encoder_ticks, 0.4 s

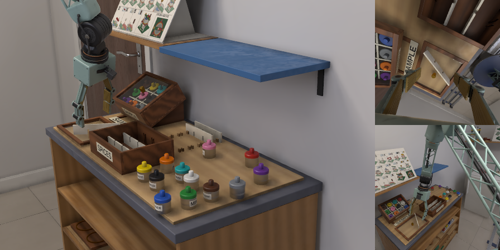R joints 16 41 115 40 34 21, 710 -66 916, 5 36 -93, -95 -28 -15, 113. Torso joints 152. Base. Camera 58 -1771 1480, 49 81 -33, 85 -53 -4
2228,2512,3359,2504,2435,2284,113,152,0,0,2048

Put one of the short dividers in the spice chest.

2159,2502,3347,2269,2388,2298,51,152,0,0,2048
